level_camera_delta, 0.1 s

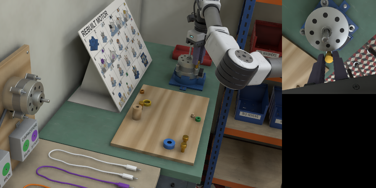R 260 624 1273, 0 100 0, 77 0 63, 17. Camera 737, 4 53 85, 100 -8 0

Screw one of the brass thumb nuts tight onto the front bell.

R500500500500513500515
